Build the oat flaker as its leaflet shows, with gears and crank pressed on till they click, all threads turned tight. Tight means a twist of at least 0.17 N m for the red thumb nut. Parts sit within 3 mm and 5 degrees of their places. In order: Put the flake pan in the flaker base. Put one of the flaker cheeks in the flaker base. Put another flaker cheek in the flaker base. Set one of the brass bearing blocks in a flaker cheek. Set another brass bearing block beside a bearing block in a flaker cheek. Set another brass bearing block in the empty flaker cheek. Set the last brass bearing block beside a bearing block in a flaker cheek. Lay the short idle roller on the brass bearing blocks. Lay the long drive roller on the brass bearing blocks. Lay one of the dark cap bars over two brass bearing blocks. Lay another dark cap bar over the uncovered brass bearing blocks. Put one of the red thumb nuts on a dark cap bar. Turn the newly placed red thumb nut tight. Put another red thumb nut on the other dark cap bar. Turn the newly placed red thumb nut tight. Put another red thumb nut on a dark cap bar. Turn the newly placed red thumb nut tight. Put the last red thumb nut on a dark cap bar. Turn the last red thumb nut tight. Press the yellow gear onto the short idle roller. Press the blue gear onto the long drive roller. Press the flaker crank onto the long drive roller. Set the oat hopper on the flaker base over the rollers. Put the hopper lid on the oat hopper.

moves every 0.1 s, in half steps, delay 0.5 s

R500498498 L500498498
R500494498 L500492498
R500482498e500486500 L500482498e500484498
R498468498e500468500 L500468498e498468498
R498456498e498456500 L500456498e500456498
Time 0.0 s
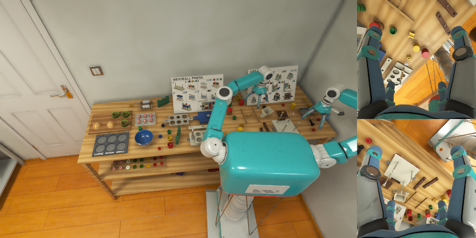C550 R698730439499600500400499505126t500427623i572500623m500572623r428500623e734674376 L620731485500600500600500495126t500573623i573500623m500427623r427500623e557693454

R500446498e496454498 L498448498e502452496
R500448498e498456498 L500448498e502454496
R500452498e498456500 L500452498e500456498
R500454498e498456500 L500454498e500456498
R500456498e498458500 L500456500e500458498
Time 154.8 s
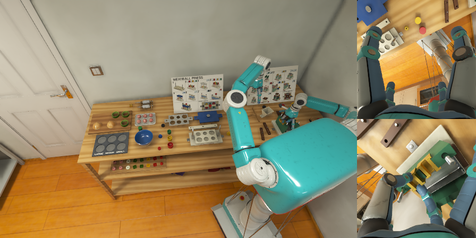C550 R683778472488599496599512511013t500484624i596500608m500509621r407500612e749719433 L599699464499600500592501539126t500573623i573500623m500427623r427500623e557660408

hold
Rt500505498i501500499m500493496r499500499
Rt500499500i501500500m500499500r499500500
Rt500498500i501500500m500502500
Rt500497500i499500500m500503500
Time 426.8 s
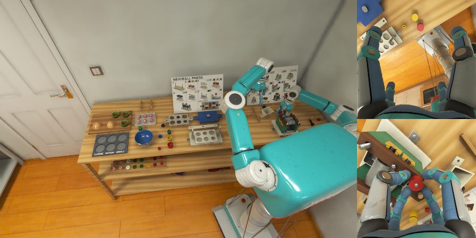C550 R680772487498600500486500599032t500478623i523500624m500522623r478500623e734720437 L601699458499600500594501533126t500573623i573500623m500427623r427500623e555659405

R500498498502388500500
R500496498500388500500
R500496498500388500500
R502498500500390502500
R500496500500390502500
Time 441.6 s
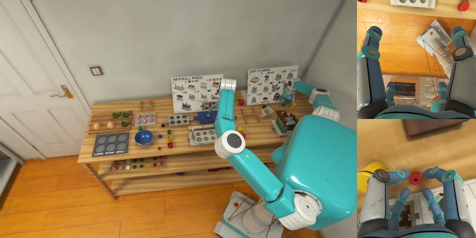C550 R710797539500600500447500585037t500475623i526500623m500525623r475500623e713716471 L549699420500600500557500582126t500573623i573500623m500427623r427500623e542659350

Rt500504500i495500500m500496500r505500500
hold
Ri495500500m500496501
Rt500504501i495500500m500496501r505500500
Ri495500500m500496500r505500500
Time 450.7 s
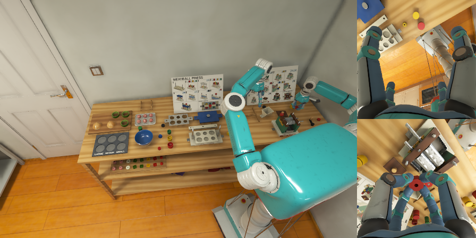C550 R697752485500600500402500481018t500484623i516500623m500515622r485500623e748706433 L599699457500600500594500535126t500573623i573500623m500427623r427500623e554659403

R506508504500424500500i477498487r523498487
R506508504500424500500i477498487r523498487
R506508504502426500500i477498487m500478487r523498487
R508508503502428500500i477498487r523498487
R508512503500430500500i477498487r523498487
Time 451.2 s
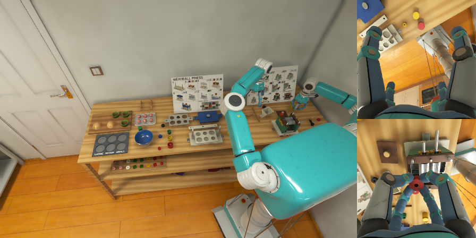C550 R699756487499600501437500422018t500484623i516500623m500515622r485500623e749705433 L599699457500600500594500535126t500573623i573500623m500427623r427500623e554659403

R506514504500436500500i477498486r523498486
R504518502502452500500i477498486r523498486
R504522500502468500500i477498487r523498487
R502520498500484498500i477498487r523498487
R502514498500494500500i477497487r523498486
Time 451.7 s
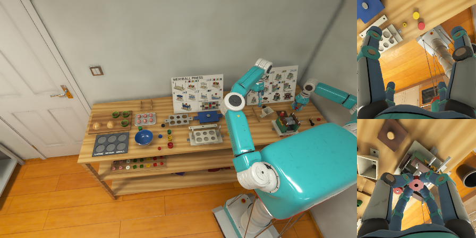C550 R701759488499600502502502400018t500484623i516500623m500515623r485500623e749704433 L599699457500600500594500535126t500573623i573500623m500427623r427500623e554659403

Ri477497487r523497486
R500498498500500500500i477497487r523497486
R500496498i477497487r523497487
Ri477497487r523497487
R500498498500498500500i477497487r523497487
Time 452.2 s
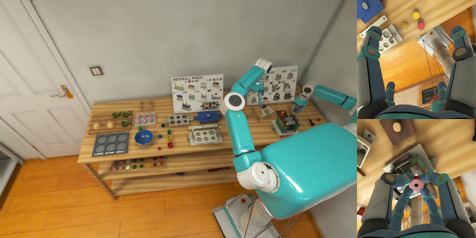C550 R702764489499600502535502406018t500484623i516500623m500515623r485500623e749706432 L599699457500600500594500535126t500573623i573500623m500427623r427500623e554659403

R502500498500490500500i477497487r523497486
R502502500500482502500i477497487r523497486
R504502500500476502500i477497487r523497486
R504504500500474502500i477497487r523497486
R502508498500484502500i477497487r523497486
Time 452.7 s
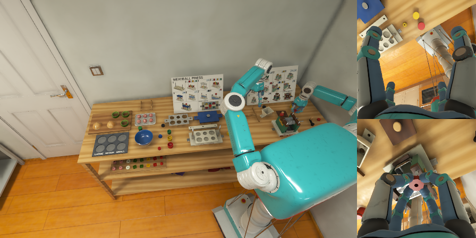C550 R702765489499600502535502407018t500484623i516500623m500515623r485500623e749706432 L599699457500600500594500535126t500573623i573500623m500427623r427500623e554659403

R500510498500494502500i477497487r523497487
R500510498i477497487r523497487
R500510498i477497487r523497486
R500512498i477497487r523497486
R500512498i477497487r523497486
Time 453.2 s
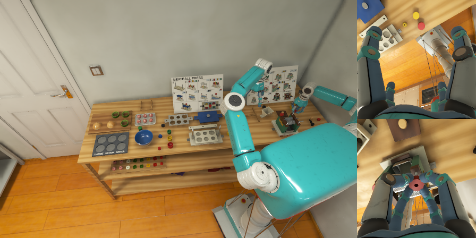C550 R702766489497600502552503415018t500484623i516500623m500515623r485500623e749706432 L599699457500600500594500535126t500573623i573500623m500427623r427500623e554659403

R502510498i477497487r523497486
R502506498i477497487r523497486
Ri477497487r523497487
Ri477497487r523497487
Ri477497487r523497487
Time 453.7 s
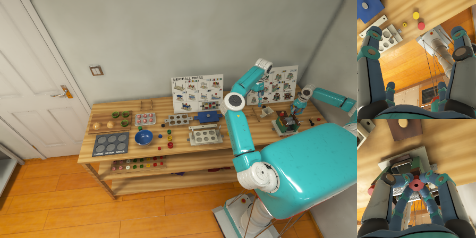C550 R702770489496600501553503415018t500484623i516500623m500515623r485500623e749708432 L599699457500600500594500535126t500573623i573500623m500427623r427500623e554659403

Ri477497487r523497486
R502500498500506500500t500520487i473497483m500474482r527497482
R502500498498526500500t500522486i471497481m500472481r529497480
R502500498498552500500i471497481m500472480r529497480
R502500498498584500500i471497481r529497480
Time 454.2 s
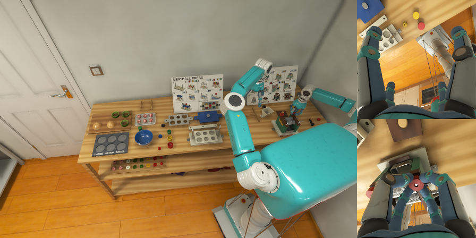C550 R702771489496600502553503415018t500484623i516500623m500515623r485500623e749709432 L599699457500600500594500535126t500573623i573500623m500427623r427500623e554659403

R502500496498606500500i471497481r529497480
R502500498498616502500i471497481r529497480
R502500498496618502500i471497481r529497480
R502500496496616502500i471497481r529497480
R502500496496616500500i471497481r529497480
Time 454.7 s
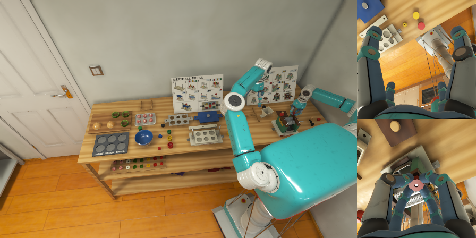C550 R702771489497600501527502404017t500484622i515500623m500515622r485500623e748709432 L599699457500600500594500535126t500573623i573500623m500427623r427500623e554659403

R502500496496616500500i471497481r529497480
R502500496498616500500i471497481r529497480
R502500496498616502500i471497481r529497480
R502500496496618502500i471497481r530497479
R502500496496618502500i471497481r530497479
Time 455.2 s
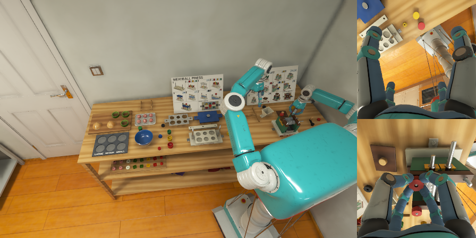C550 R702771489496600502429498430017t500484622i515500623m500515622r485500623e748712431 L599699457500600500594500535126t500573623i573500623m500427623r427500623e554659403

R502500496496616500500i471497481m500471480r529497480
R502500496496616500500i471497481r529497480
R502500494498616502500i471497481r529497480
R502500494498616502500i471497481r529497480
R502500494496616502500i471497481r529497480
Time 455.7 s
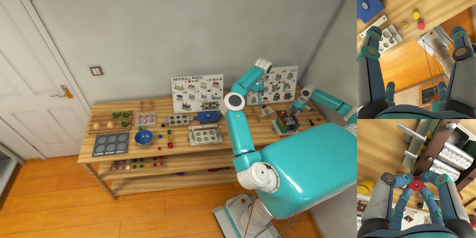C550 R702771490496600502405496532017t500485622i515500623m500515622r485500623e747717430 L599699457500600500593500535126t500573623i573500623m500427623r427500623e554659403

R502500494496616502500i471497481r529497480
R502500494496616500500i471497480r529497480
R502500494496616500500i471497480r529497480
R500502494496618500500i471497480r529497480
R500502494496618500500i471497480r529497480
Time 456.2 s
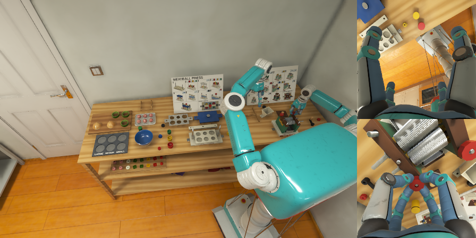C550 R702771490497600502485498599017t500485622i515500623m500515623r485500622e745722428 L599699457500600500593500535126t500573623i573500623m500427623r427500623e554659403

R502500494498616502500i471497480r529497480e494514494
R502500494498616502500i471497480r529497480e502504496
R500500494496616500500i470497480r529497481e500502498
R500500494496616500500i470497480r529497481
R500500494496602500500i471497481r528497481
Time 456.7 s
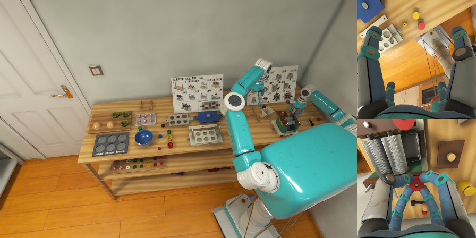C550 R702771490497600501581502559017t500485622i516500623m500515623r485500622e741729427 L599699457500600500593500535126t500573623i573500623m500427623r427500623e554659403

R502500494498558500500i471497480r529497480
R502502494500518500500i471497480r529497480
Ri471497480r529497480
Ri471497480r529497480
Rt500514492i479498489m500480489r520498489
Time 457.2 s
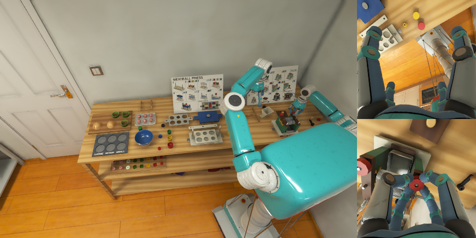C550 R702771490497600502590504456017t500485622i516500623m500515623r485500622e739732427 L599699457500600500593500535126t500573623i573500623m500427623r427500623e554659403

Rt500504498i495499498m500495498r505499498
R502500494498492500500t500499500i501500500m500501500r499500500
R500500496500478500500t500498500i502500500m500502500r498500500
R500502496500456500500t500497500i503500500m500503500r497500500
R502500496502420500500t500497500i503500500m500504500r496500500
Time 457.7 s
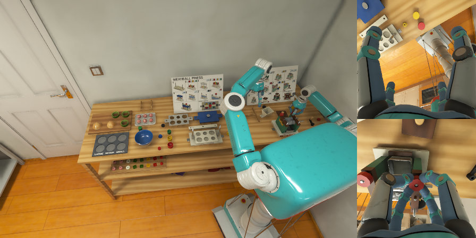C550 R702771490497600502581504442017t500485622i516500623m500515622r485500622e737734426 L599699457500600500593500535126t500573623i573500623m500427623r427500623e554659403

R500496498502394500500t500497500e522470506
R500496500502384500500i502500499
R500496500504384500500t500500499
R500496500504384500500t500501500m500502500r498500500
R502496498502382500500t500499500i501500500m500502500r498500500
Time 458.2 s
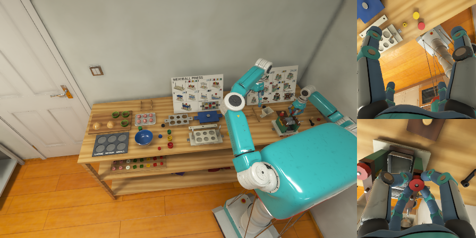C550 R702772489497600501593503464024t500481623i520500624m500517623r483500623e738733426 L599699457500600500593500535126t500573623i573500623m500427623r427500623e554659403

R502496498502382500500m500502500
R500496500502384500500r498500500
R500496500504384500500
R500496500504384500500
R500496498502382498500
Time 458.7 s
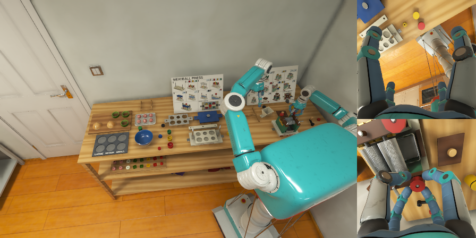C550 R702772489497600502576501565028t500479622i522500623m500521623r479500623e743725428 L599699457500600500593500535126t500573623i573500623m500427623r427500623e554659403

R500494500502382498500
R500494502502384500500
R502496500504384500500
R500498498504382500500
R500496498502382498500
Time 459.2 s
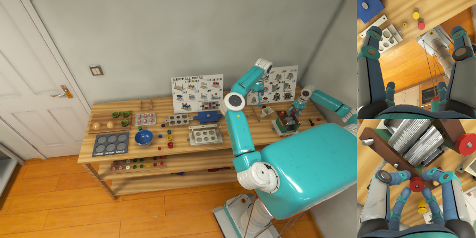C550 R702772489497600502476498597031t500478623i522500623m500522623r477500623e746719429 L599699457500600500593500535126t500573623i573500623m500427623r427500623e554659403

R500496498502384498500
R500498500504384500500
R502498500504382500500
R502496498502382498500
R500496498502382498500
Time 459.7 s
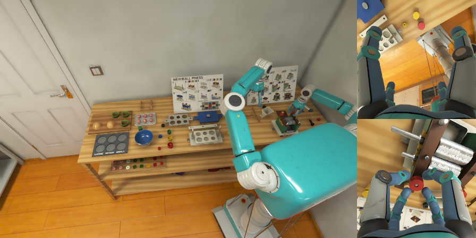C550 R702771489496600502403496522031t500478623i522500623m500522623r477500623e747714430 L599699457499600500593500535126t500573623i573500623m500427623r427500623e554659403

R500496498504384500500
R502498498504384500500
R502498498502382498500
R500498498502382498500
R500496500502398500500
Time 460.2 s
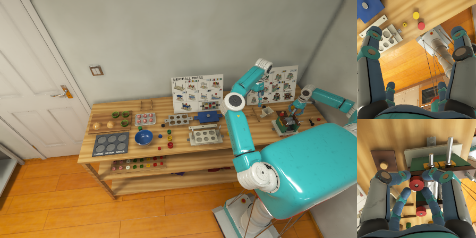C550 R702771489497600501436499423031t500478623i522500623m500522623r477500623e748711432 L599699457500600500593500535126t500573623i573500623m500427623r427500623e554659403

R500496498502442500500
hold
R502498498
R502498500500500500500
hold
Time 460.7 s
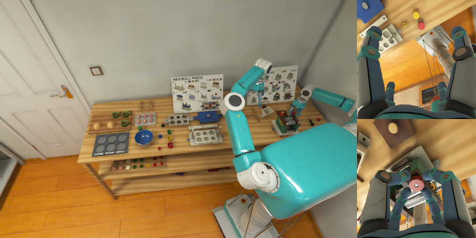C550 R702772489497600501539502408031t500478623i522500623m500522623r477500623e748708432 L599699457500600500593500535126t500573623i573500623m500427623r427500623e554659403

hold
Rt500504500i496500500m500496500r504500500
hold
Ri496500500m500496500r504500500
R500498498500504500500t500504500i496500500m500495500r504500500
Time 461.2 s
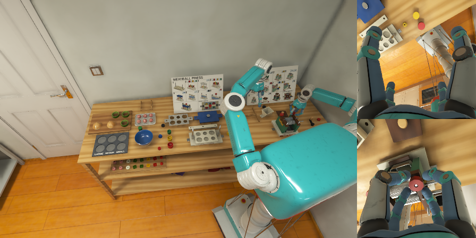C550 R702771490497600501553503415031t500478623i522500623m500522623r477500623e749707432 L599699457500600500593500535126t500573623i573500623m500427623r427500623e554659403

R500498498500512500500i496500500m500495500r504500500
R500496498500526500500t500504500i496500500m500501500r504500500
R500498498500562502500t500501500i499500499m500498499r501500499
R500498498498596502500t500508496i487500494m500486493r513500494
R502498498496610502500t500514492i478500487m500476487r521500488
R502496498498612500500t500514492i478500487m500477487r521500488
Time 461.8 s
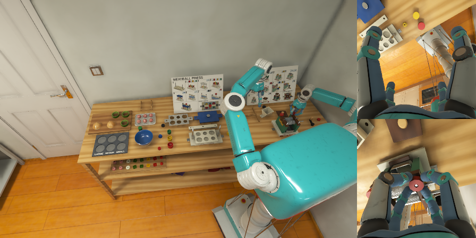C550 R702771490497600501552503415024t500482623i518500623m500519623r481500623e748707433 L599699457500600500593500535126t500573623i573500623m500427623r427500623e554659403

R500496498498612500500
R500496498498612502500
R500496498498614502500r519500489
R500496498496614500500
R500496498496614502500
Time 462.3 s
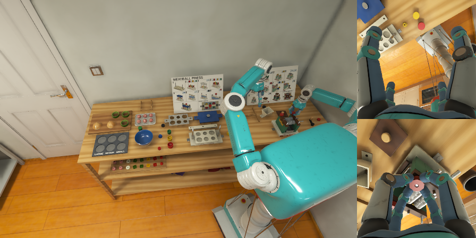C550 R702772490496600501490501401018t500485622i516500623m500516623r484500622e748709432 L599699457500600500593500535126t500573623i573500623m500427623r427500623e554659403

R500496498498612502500
R500496498498612500500
R500496498498614500500e498508498
R500496498498614502500
R500496498498612502500
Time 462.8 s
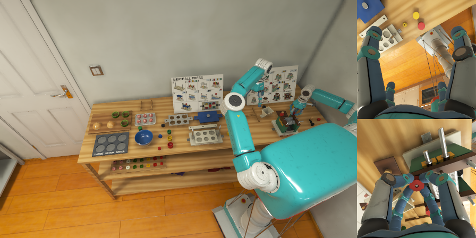C550 R702772489497600501408498461018t500485622i515500622m500516623r484500622e748712431 L599699457500600500593500535126t500573623i573500623m500427623r427500623e554659403

R500498498496612502500
R500498500496614502500
R500496498498614500500
R500496498498612500500t500514492i478500487m501478487r520500489
R500498498498612502500t500515491i476500485m501476485r521500487
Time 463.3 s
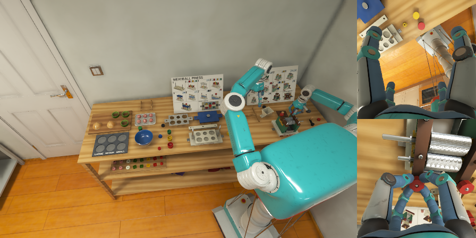C550 R702772489497600502421497561018t500485622i515500622m500516623r485500622e747715430 L599699457500600500593500535126t500573623i573500623m500427623r427500623e554659403

R500496498498614502500m501476485
R502496498498614500500m501476485r522500487
R502498498498612500500
R502498498498612502500
R502498498498612502500
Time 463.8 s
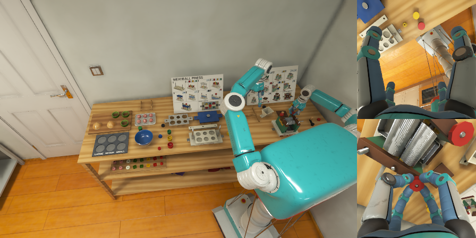C550 R702772489497600501515499599018t500485622i515500622m500516622r485500622e745720429 L599699457500600500593500535126t500573623i573500623m500427623r427500623e554659403

R502498498496614500500e486520495
R502496496496614500500t500516490i475500483m501475484r523500486
R502498496498612500500t500517489i473500482m501474483r524500485
R502498496498604500500t500519488i471500480m501472481r526500483
R502496496498566500500m501472481 L502496496
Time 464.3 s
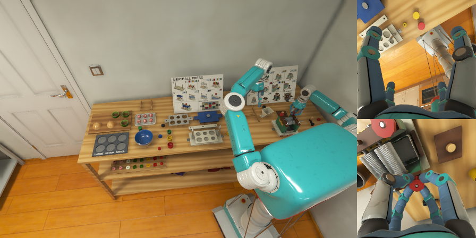C550 R702772490496600502594503535017t500485622i515500622m500516622r485500622e742727428 L599699457500600500593500535126t500573623i573500623m500427623r427500623e554659403

Rm501472481
R502498496500504500500m501472481
hold
hold
Rt500515492i477500486m501478487r520500488
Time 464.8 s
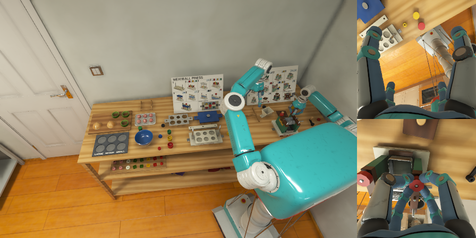C550 R702772490497600502578504437017t500485622i515500622m500516622r485500622e737734426 L599699457500600500593500535126t500573623i573500623m500427623r427500623e554659403

R502496496500494500500t500505498i492500497m500492497r507500497
R502496496500480500500t500499500i501500500m500501500r499500500
R500498496500462500500t500498500i502500500m500502500r498500500
R500498496502430500500t500497500i503500500m500503500r497500500
R502498498504402500500t500497500i503500500m500504500r496500500
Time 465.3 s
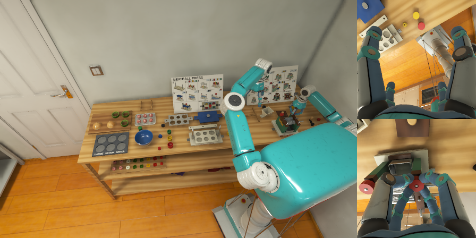C550 R702772490497600502570504429017t500485622i515500622m500515622r485500622e737734426 L599699457500600500593500535126t500573623i573500623m500427623r427500623e554659403

R500496498504390500500t500497499i503500499
R500496498502388500500r498500500
R500496500502388500500t500498500i503500500m500502500r498500500
R500496500502388500500t500498501m500502500
R500496498504388500500t500498501i502500501m500502500r498500501
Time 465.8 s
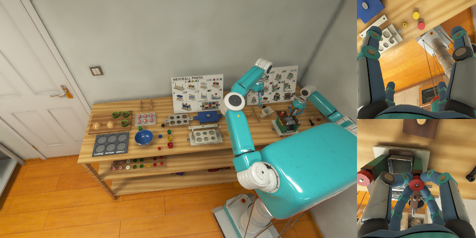C550 R702772490497600501588504452023t500482623i518500623m500518623r482500622e738732426 L599699457500600500593500535126t500573623i573500623m500427623r427500623e554659403

R502498498504388500500r498500501
R502498498502388500500
R500496500502388500500i501500500
R500496500504388500500m500501500r499500500
R502496500504388498500
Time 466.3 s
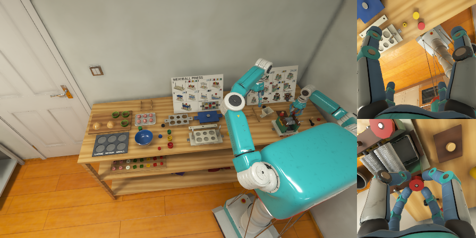C550 R702772490497600501585502552030t500478622i522500622m500521623r479500622e743726428 L599699457500600500593500535126t500573623i573500623m500427623r427500623e554659403

R500496498502388498500
R500496500502388500500t500499500
R500498500502388500500
R502498498504388500500
R500496498504388500500
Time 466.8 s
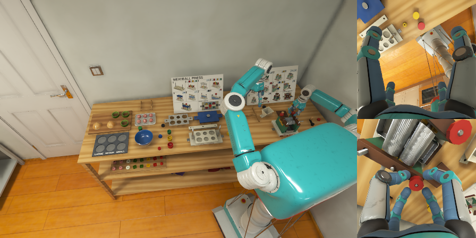C550 R702772490496600501496498600033t500477623i523500623m500523623r477500623e746720429 L599699457500600500593500535126t500573623i573500623m500427623r427500623e554659403

R500496498504388498500
R500498498502388498500
R500498500502388498500
R502496500502388500500
R502496498502390500500
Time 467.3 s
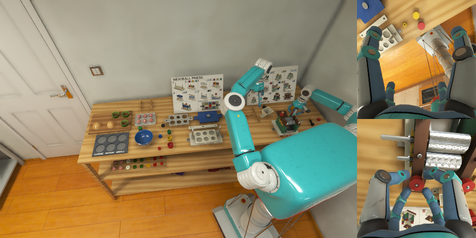C550 R702772490496600501411496546034t500476623i524500623m500524623r477500623e747715430 L599699457500600500593500535126t500573623i573500623m500427623r427500623e554659403

R500498498504390500500
R500496498504388500500
R500496498504388498500
R500496500504388498500
R500498498502388498500
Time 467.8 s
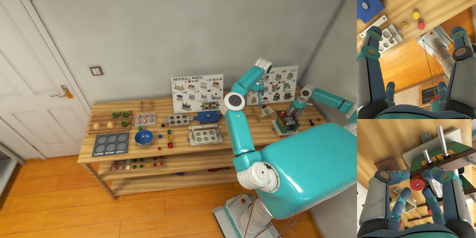C550 R702772490497600501416498446034t500476623i524500623m500524623r477500623e748711432 L599699457500600500593500535126t500573623i573500623m500427623r427500623e554659403

R502498498502396500500
R502498498502434500500
hold
R500496498500496500500
hold
